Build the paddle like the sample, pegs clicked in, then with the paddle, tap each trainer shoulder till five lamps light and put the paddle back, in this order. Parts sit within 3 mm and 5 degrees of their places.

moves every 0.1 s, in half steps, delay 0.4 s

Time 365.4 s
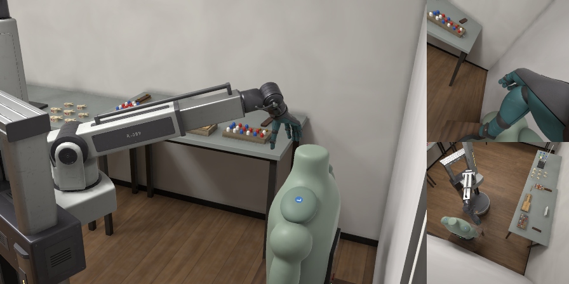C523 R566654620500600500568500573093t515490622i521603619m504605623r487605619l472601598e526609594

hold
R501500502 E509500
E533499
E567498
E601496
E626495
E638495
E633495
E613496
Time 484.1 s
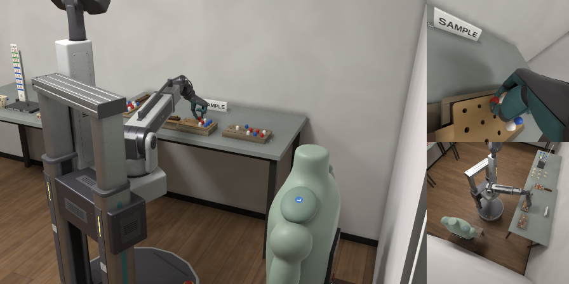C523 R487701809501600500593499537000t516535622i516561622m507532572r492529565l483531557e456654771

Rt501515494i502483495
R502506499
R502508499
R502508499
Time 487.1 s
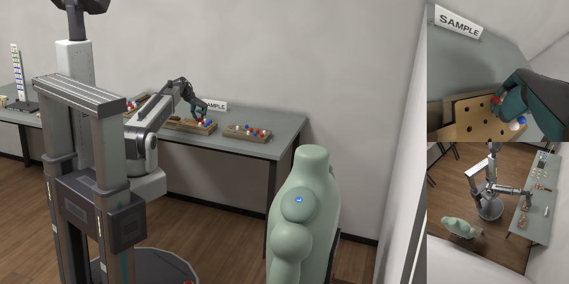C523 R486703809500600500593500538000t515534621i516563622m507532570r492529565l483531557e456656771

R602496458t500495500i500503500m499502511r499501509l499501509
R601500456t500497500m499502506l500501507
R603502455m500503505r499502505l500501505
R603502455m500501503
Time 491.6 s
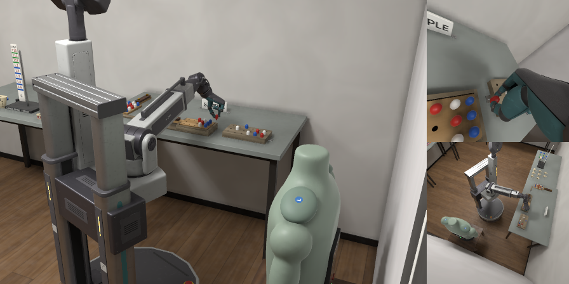C523 R503693796501600500593499537000t515537621i516563622m507532571r492528565l483531557e469648759

R472532510
R494532502
R501524502
hold
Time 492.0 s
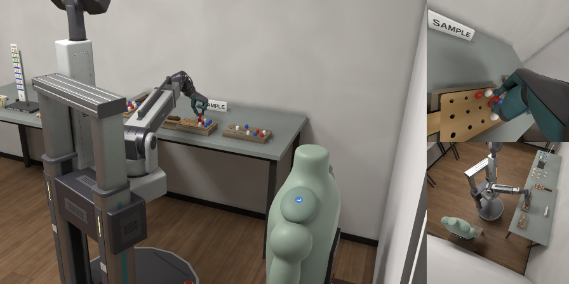C523 R485694801501600500593499537000t515537621i516563622m507532571r492528565l483531557e456648763

hold
hold
hold
hold
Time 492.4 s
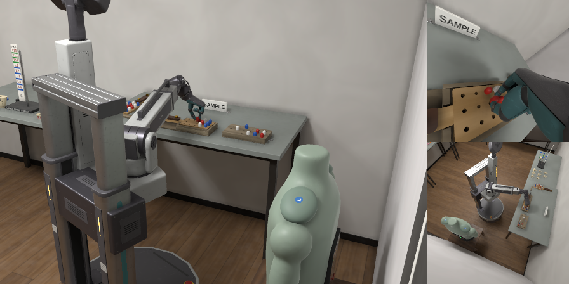C523 R483700802500600500593500537000t515537621i516563622m507532571r492528565l483531557e453653764

hold
R504504498
R504506498
R504506498
R504504498t501511496m500500499r500501498
R502504499
R502506499
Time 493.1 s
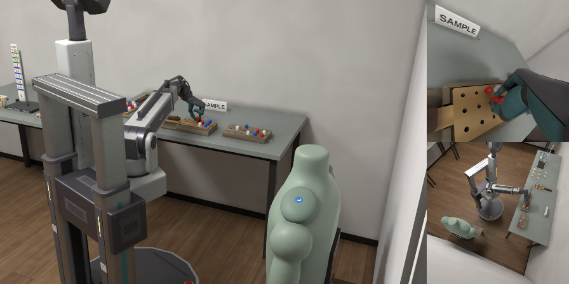C523 R483700801500600500593500538000t515537621i516563622m507532571r492528565l483531557e453654764

R502506499
R502506499
hold
hold
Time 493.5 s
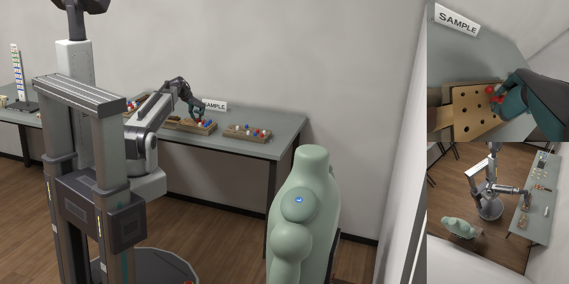C523 R483701801500600500593500538000t515537621i516563622m507532571r492529564l483531557e453654763

hold
R502508499t502518492i504478493
R499512498t502520491i504476492
R499514498t503521491
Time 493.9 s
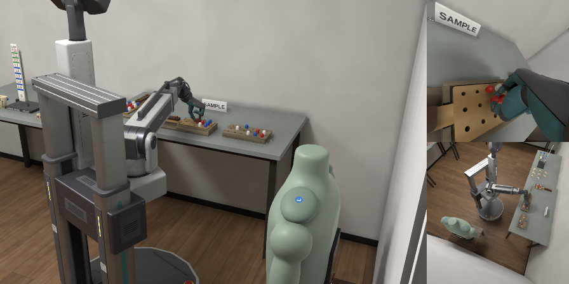C523 R483702801500600500593500538000t515537621i516563622m507532570r492529564l483531557e453655763

R500514500t503520491i504475491
R500516500
R502520499
R501522497
R501522497t504521490i504476492
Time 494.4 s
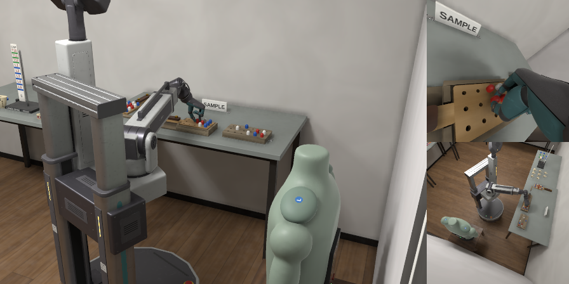C523 R483703801500600500593500538000t514538620i516563622m507532570r492529564l483531557e453656763

R500518500
hold
R502516499
hold
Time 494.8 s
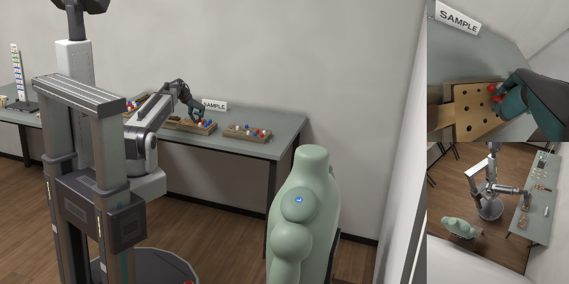C523 R483704801500600500593499538000t515538620i516563622m507532570r492529564l483531557e453657763

Rt503517493i503482495
R502512499t501506498i501494499
R502508499t500499500i500501500r500500501
R502504499r500500501
R502496499t500499500r500500499
R504474498t500499500i500501500r500500499
R509456496t500498500i500502500
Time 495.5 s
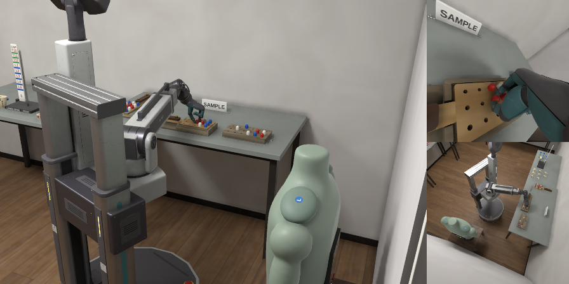C523 R483704801500600500593499538000t515538620i516565623m507532570r492529564l483531557e453657763

R540456488
R575472478t500494501i499502500m500501505r500500503l499501504
R598486470t500493501i499502500m500501506r499501506l500500505
R606496467m500503511l500501509
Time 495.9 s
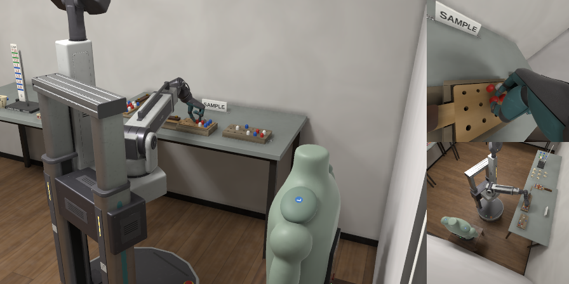C523 R483701801500600500593500538000t514536620i516566622m507532570r493529565l483531557e453656763

R606500467t500496501m500502509l500500505
R606500467i500499500m500502506r500501503l500500505
R607500467t501499500m500501503r500501503l500500505
R606500467m499501503r500501503
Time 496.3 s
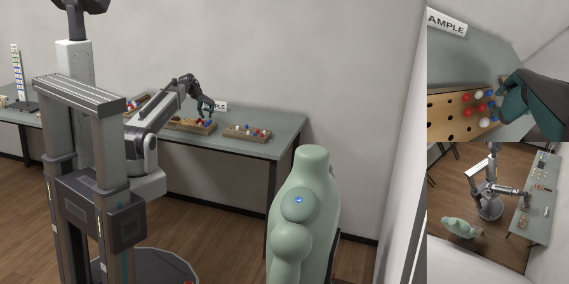C523 R498696796499600500593500538006t514530621i515569623m507533575r492529569l483531561e463650760

R605500465m499501503r499501503
R605500465r499501503l500501502
R606500467m500501502
R606500467i500501500r500500501
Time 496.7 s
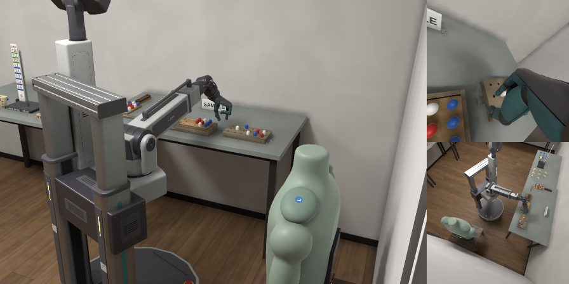C523 R520696790499600500593501538010t515527622i515568623m507535583r492530575l482531567e481650755

R604500468l500501501
R597504469
R574518476
R548532485
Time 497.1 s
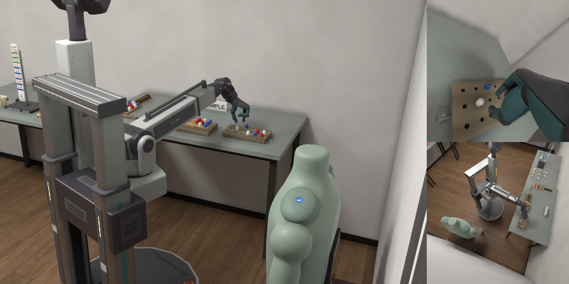C523 R542696783499600500593501538010t515527622i515568623m506536586r491532578l482531569e500649750

R523540493
R508540499
R500532500
R500522500
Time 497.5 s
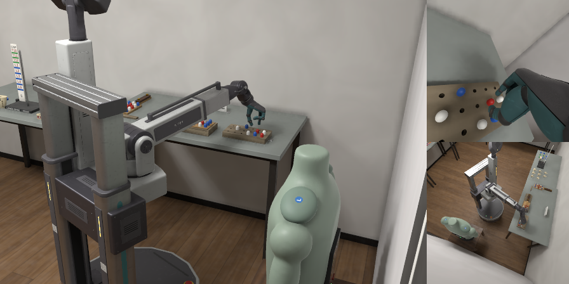C523 R559698777499600500593501538011t515527622i515569623m506537587r491531578l481532570e517650746

hold
hold
hold
R501500502t500502500
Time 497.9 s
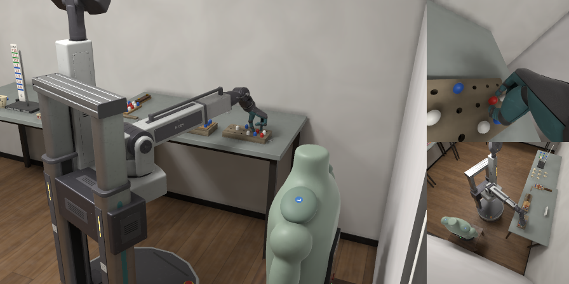C523 R561705777500600500593500538011t515527622i515569623m506537587r491531578l481532570e519657746

R500502504t500506500i500497500
Rt500509501i501494500
Rt500503500i501492499
R502500499t500504500i501493499
Rt500499500i499504501
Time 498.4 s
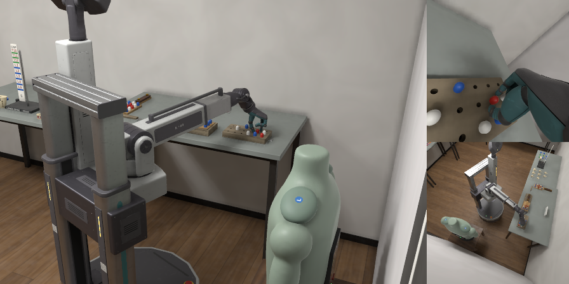C523 R561706777500600500593500538010t515528622i515569623m506537587r491531578l481532570e519658746

Rt501507498i500499500m500499499r500500498l501500500
Rt501512495i501491498m500498496r500499496l501499497
Rt502517494i503484496r500499496l502499496
R502498499t501514495m500498496r500499496
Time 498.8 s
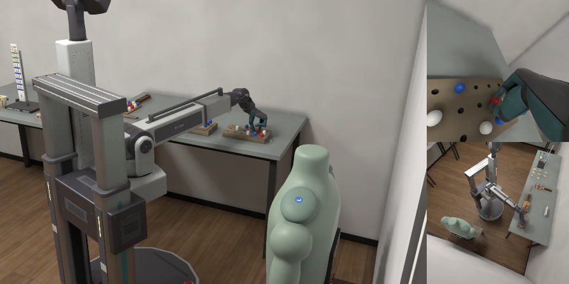C523 R561706777500600500593500538001t515533622i516562622m506537587r491531578l481532570e519658746

R502486499t501515495i502485496m500498496r500499496l502500496
R500468500m500498496r500499496l502500496
R493446503m501499496r500499496l501499496
R481436506m501499496r500499496l501499496
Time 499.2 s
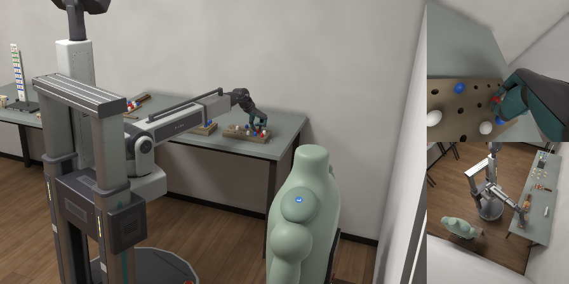C523 R561706777500600500593500538000t516537621i516563622m506535583r491531575l483531567e519658746

R448452511m500499496r500499496l500500497
R414478518m500499496r500499496l500500498
R395494524m500499496r500499496l500500498
R393500525m500500496r500500496l500501498
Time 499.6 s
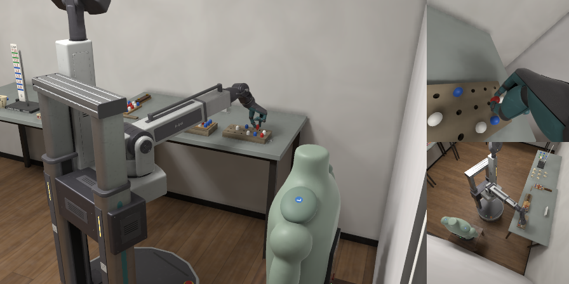C523 R560698777500600500593500538000t515537622i516563622m507533579r492529571l484530562e518653746

R393500525
R393500523
R393500523m500500498r500500497
R393502525
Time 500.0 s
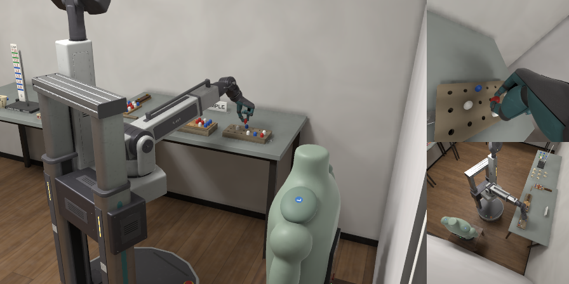C523 R542693781500600500593500537000t515537622i516563622m507532574r492528567l483530558e505648748

R393502525
R393500525
R393500525
R395500524
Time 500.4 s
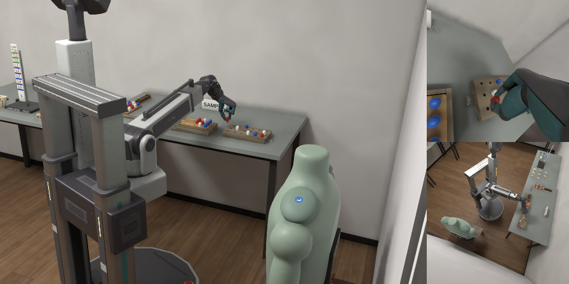C523 R519693786501600500593499537000t515537622i516563622m507532571r492528565l483531556e485648751

R401502521
R411504520
R441520514
R473534507
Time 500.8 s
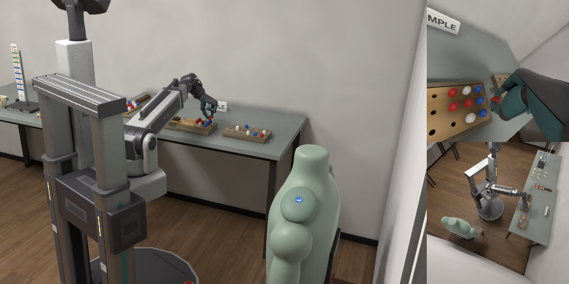C523 R497693791501600500593499537000t515537622i516563622m507532570r492528564l483531556e466648754

R494532502
R501522502
R503510501500500500500
hold
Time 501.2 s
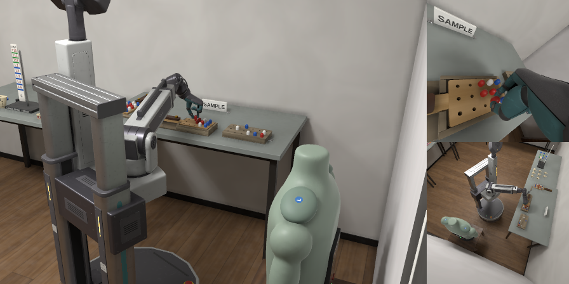C523 R481696794501600500593499537000t515537622i516563622m507532570r492528564l483531556e451650757

hold
hold
hold
hold
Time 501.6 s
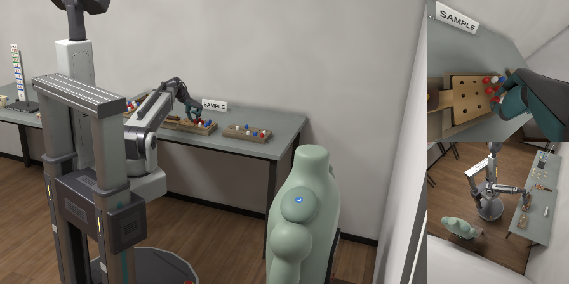C523 R480700795500600500593500537000t515537622i516563622m507532570r492528564l483531556e450654757

R504502498
hold
R504504498
hold
R502504499
R502506499
R502508499
R503506501
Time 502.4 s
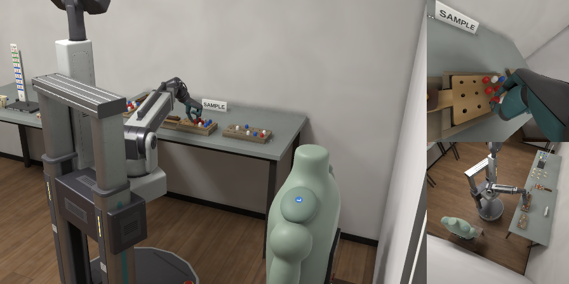C523 R480700794500600500593500537000t515537622i516563622m507532570r492528564l483531556e450654757

R503504501
hold
hold
R502508499t503521490i504477493r500501499
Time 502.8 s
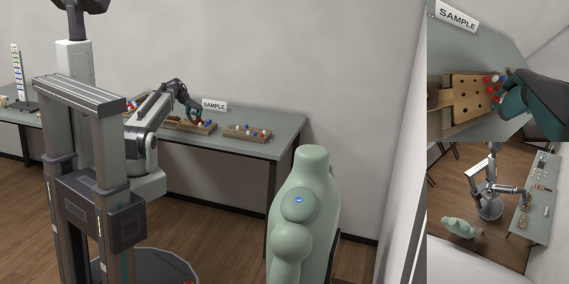C523 R480701794500600500593500537000t515537622i516563622m507532570r492528564l483531556e450655757

R499510498t503524488i504475491
R499514498t503525488i504473490
R500514500i501473490
R502516499t508523489i498473489
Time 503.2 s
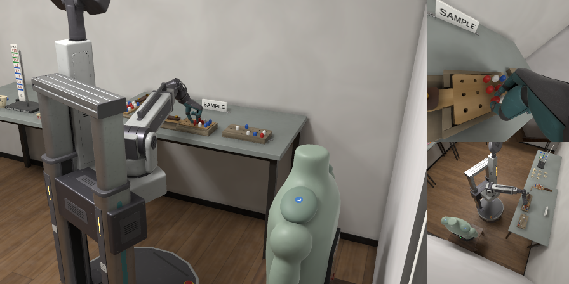C523 R480702794501600500593500537000t515537621i516563622m507532570r492528564l483531556e450655757

R502518499t511522490i501474490
R504520498
R501522497t507523489i503473490
R503520497
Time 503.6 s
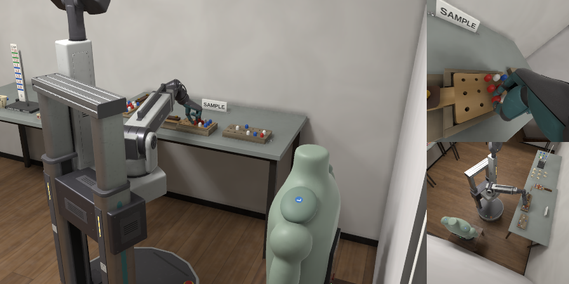C523 R480703795501600500593499537000t510540620i519562623m507532570r492529564l483531556e450656756

hold
hold
hold
R503510501t501513495i501486496
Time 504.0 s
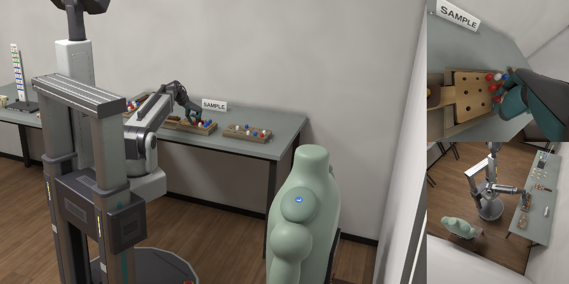C523 R480704794501600500593499537000t515539621i516563622m507532570r492529564l483531556e450657757

R503508501t500501500i499500500r500500499
R502504499t500499500i500501500r500500501
R502496499r499500500
R504476498t500499500i501500500r500500499
R512458497i500501500r500500499
R541458494t500495499i500504500m500500501r500500501
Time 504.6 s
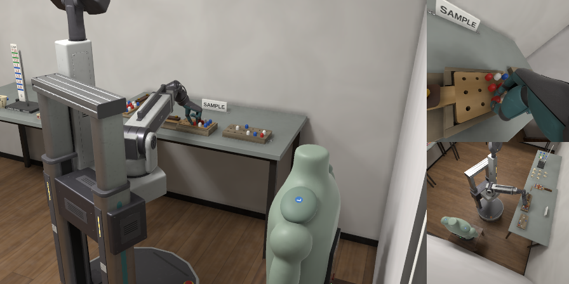C523 R480704794501600500593499537000t515537621i517563623m507532570r492529564l483531556e450657757

R574472491t500491500i499505500m500501508r500500505l499501504
R598486490t500492501i498503500m500502509r500499506l500500506
R606494489m500502509r499501508l500500509
R608498488m500501504r499502508l500501507
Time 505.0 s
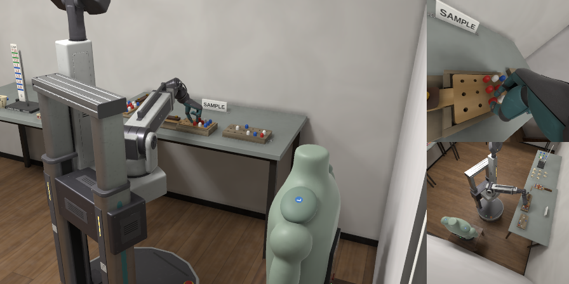C523 R480700794500600500593500537000t516536621i518565623m507532570r492529565l483531557e450654756

R609500485t500499500m500501503
R609502485m499501503l500501502
R607502486r500501502l500500504
R605502487m500501503
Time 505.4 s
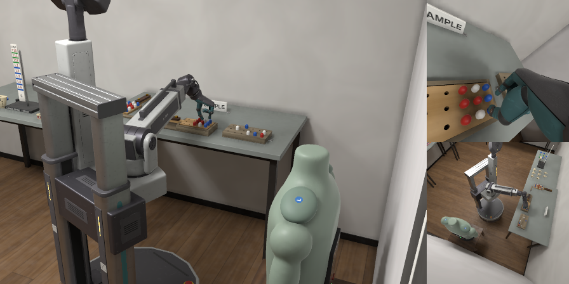C523 R498696792500600500593500537009t515528622i516569623m507534579r492529571l482531563e465650756

R597504488m500501503l500500502
R574518491m500501503l500500501
R546532496
R521540498
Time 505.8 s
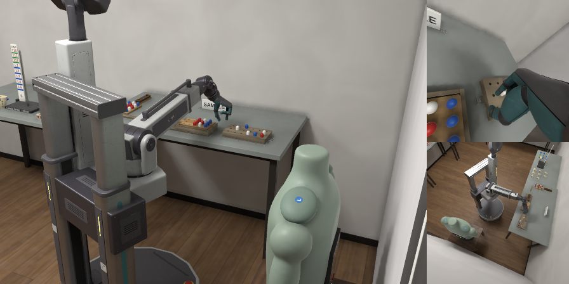C523 R520696790500600500593500538010t515527622i516569623m506535583r491531577l482532568e484650755

R506540500
R502530499
R502520499
R502508499
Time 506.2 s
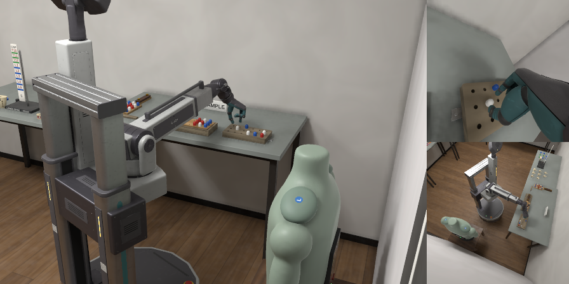C523 R535699788500600500593500538011t515527622i516569623m506536586r491531579l482532570e497653754

hold
hold
R500502500t500503500i500499500
Rt500506500i500495500
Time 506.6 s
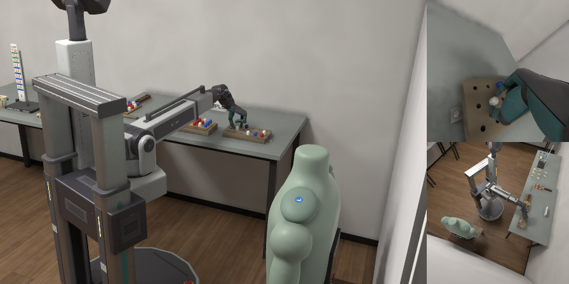C523 R536706788500600500593500537011t515527622i516569623m506536587r491531579l482532570e497658754

Rt500509500i501492499
R500500500t500504500i501491499
Rt500503500i500499500
Rt500502499i499502500r500500499
Rt501509497i500496499m500499497r500499497l501500498
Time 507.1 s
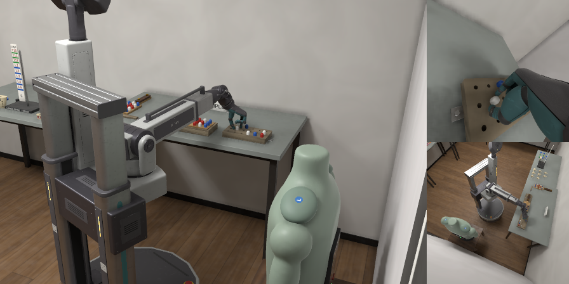C523 R536706788500600500593500537007t515530622i516567623m506536587r491531579l482532570e497658754

Rt502514495i502488497m500498496r500499496l501499496
Rt501513495i502486496m500498496r500499496l502499496
R503498501i502486496m500498496r500499496l502499496
R503484501t500508497i501491498m500498496r500499496l501500496
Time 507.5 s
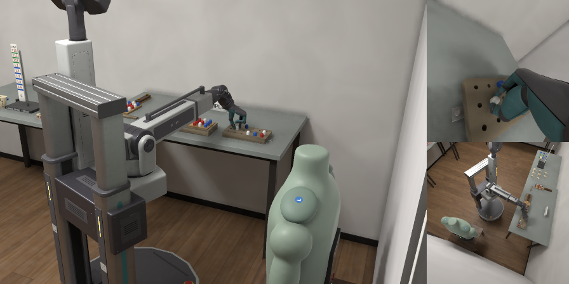C523 R536706788500600500593500537001t515534622i516564622m506536587r491531578l482532570e497658754

R500468500t500503499i501496500m500499496r500499496l501499496
R493446503m500499496r500499496l501500496
R480436508m500499496r500499496l500500497
R449452523t500507498i501492498m500499496r500499496
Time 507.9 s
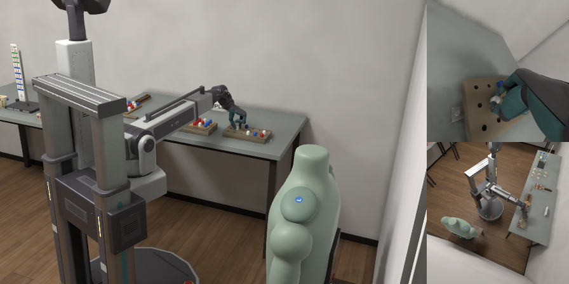C523 R536706788500600500593500537000t516536621i516562622m506534582r491530574l483531565e497658754

R418478536t500508498r500500496
R401494543m500500497l500500499
R396500543t501509497i501492498r500500497
R396502543t501511497i501490498m500500497r500500496
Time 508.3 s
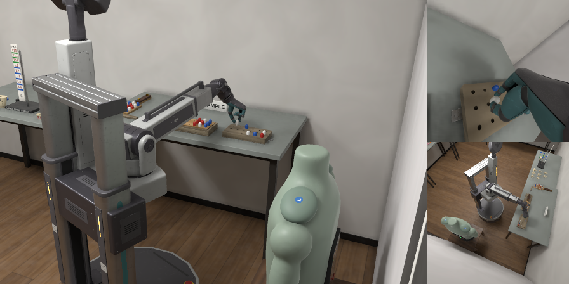C523 R534696789500600500593500537000t515535621i516563622m506532577r492529570l484531560e495650755

R397500545t501512496i501488497l501500499
R397500545t502513495i502486496m500501498
R399500544t502515495i503484496r500500497
R403502542t502516494i503484496m500500499
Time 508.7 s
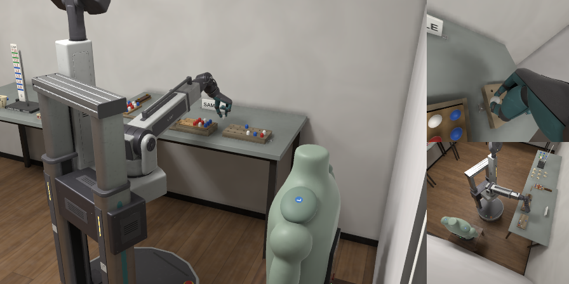C523 R515693797501600500593499537000t515536622i516562622m506532573r492529567l483531558e479648761

R414504538
R443518524
R472532511
R493534503
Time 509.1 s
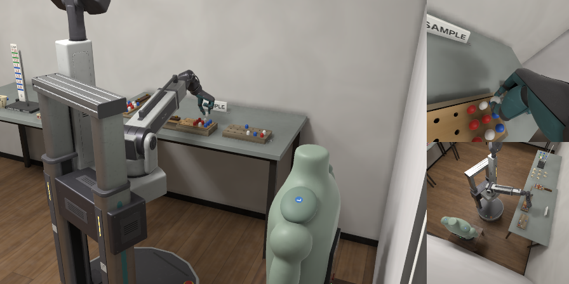C523 R493693806501600500593499537000t515537622i516562622m507533571r492529565l483531557e461648768

R501522502t502512496i500491498
R502510499t501508497i499495499
Rm500500501r500501499l500500502
R502500499
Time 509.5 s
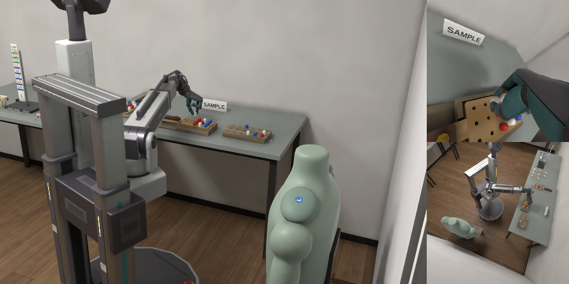C523 R480697811501600500593499537000t515536622i517561622m507532570r492528564l483531556e450651773

Rm500500502
hold
hold
hold
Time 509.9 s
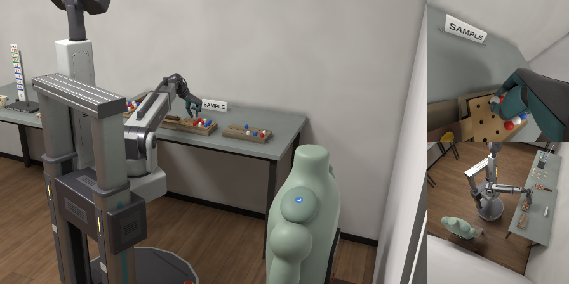C523 R479700811501600500593500537000t515535622i516562622m507532570r492529564l483531556e450653773

hold
R501502502
R502502504501500502500
R502504504
R503504501
R502504499
R502504499
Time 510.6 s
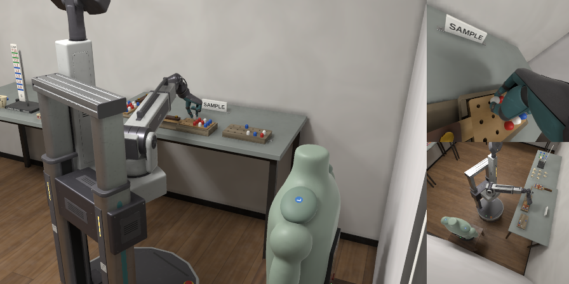C523 R479700811500600500593500537000t515536622i516562622m507532572r492529564l483531557e450653773

R502506499
R502506499
hold
Ri501493499r499500500l501500502
